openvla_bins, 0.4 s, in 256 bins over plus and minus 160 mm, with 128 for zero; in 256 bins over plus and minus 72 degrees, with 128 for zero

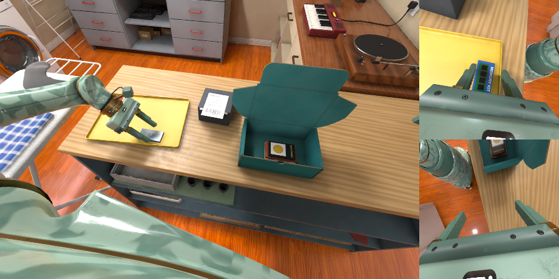R 446 5 357, -22 52 83, 19 -81 56, 110. L -207 -28 623, 65 53 55, -19 81 -55, 56. Base. Head 22 56. Camera 1383, 0 -56 -83

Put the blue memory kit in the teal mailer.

128 128 128 128 128 128 255 127 129 143 128 128 128 130 128 128 128 128 128
